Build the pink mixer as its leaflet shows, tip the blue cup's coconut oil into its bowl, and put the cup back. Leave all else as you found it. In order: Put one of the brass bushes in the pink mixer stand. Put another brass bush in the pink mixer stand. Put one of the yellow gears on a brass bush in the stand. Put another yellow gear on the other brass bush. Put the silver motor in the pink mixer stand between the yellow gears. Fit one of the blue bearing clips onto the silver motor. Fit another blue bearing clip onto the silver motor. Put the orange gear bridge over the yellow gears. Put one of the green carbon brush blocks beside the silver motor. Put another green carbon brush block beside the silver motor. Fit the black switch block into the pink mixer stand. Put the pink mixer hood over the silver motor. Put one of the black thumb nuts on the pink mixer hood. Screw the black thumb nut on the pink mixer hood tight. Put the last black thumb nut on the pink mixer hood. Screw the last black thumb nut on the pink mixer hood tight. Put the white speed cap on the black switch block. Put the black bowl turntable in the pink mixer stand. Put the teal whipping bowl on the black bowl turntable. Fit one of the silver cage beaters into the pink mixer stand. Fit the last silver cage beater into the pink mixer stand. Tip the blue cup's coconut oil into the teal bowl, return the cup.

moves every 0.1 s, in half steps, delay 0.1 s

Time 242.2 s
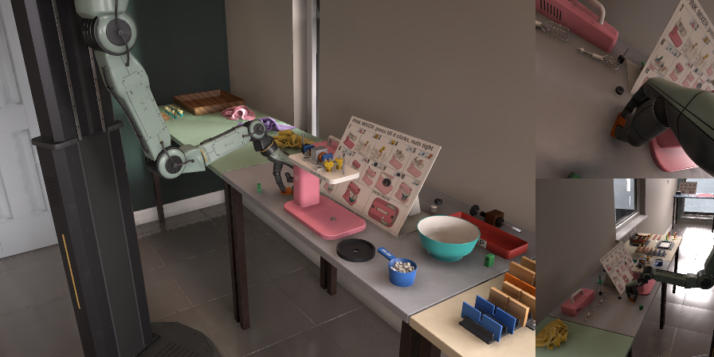C523 R513680662500600500599500511010t520536648i521576650m508552590r487548580e417627599

Rt500504500i501495500
Rt500504500i500495500
Rt500501499i500498499
Rt501506498i501494498m500500498r500500498
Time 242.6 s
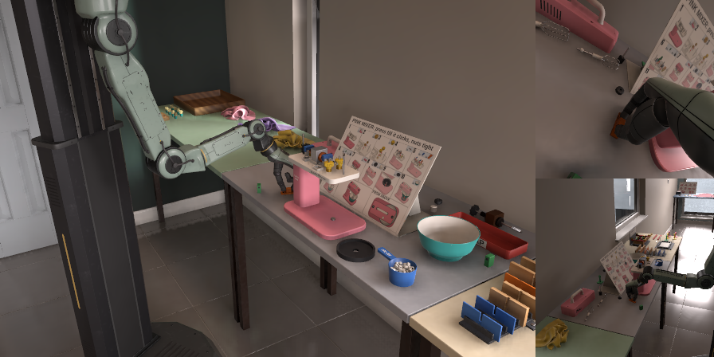C523 R513680662500600500599500511005t520538649i521572651m508552590r487548580e418627599

Rt501511496i502490496m500499496r500500496
Rt501512497i502489497
Ri502489496m500500496r500500496
Rm500500496r500500497
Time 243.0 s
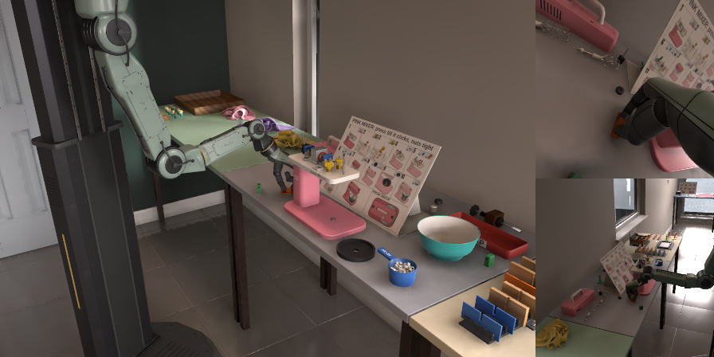C523 R513680662500600500599500511003t520539648i522571650m508552586r487548576e417627599

Rm500500496r500500497
Rm500500496r500501497
hold
R500498500m500500496r500501497
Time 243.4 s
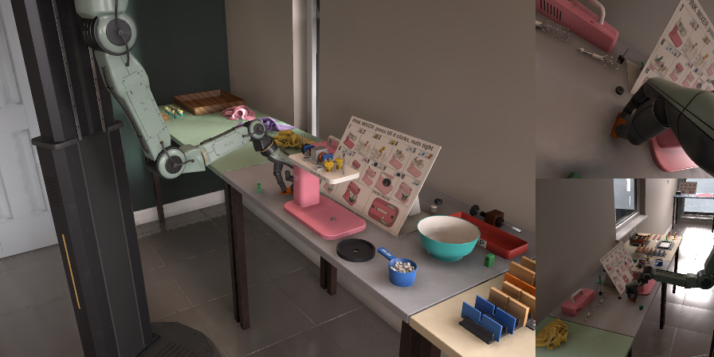C523 R513680662500600500599500511004t519539648i522571649m508552581r487549572e417627599

R500486500
R500472500m500501497r500501497
R501460498
R506448499
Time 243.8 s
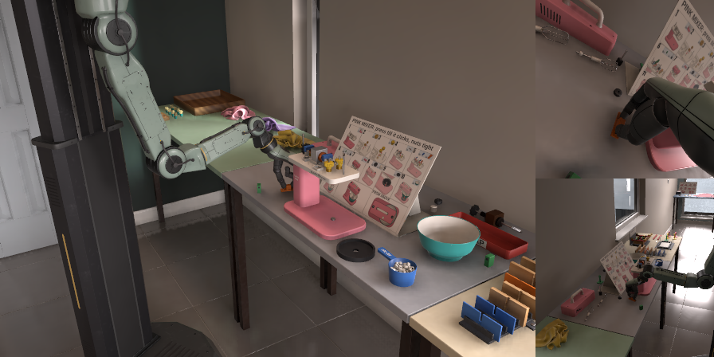C523 R513674661500600500599500511004t519539648i522571649m508553577r487550568e418627599

R522442502499498502500t502512497i501490497m500501499r500501499
R540438501496496502500
R564434497494492501500
R582430491494490501500
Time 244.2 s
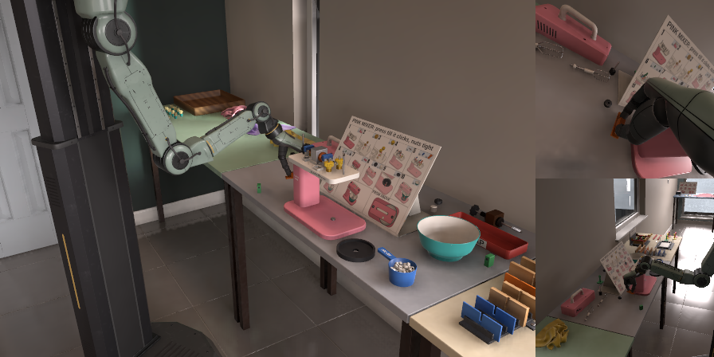C523 R522660661500600497599501514004t520540648i522572650m508554576r487551568e426624604

R587428480496490502500
R589426469496490502500
R583426454499490502500
R576426440502490501500
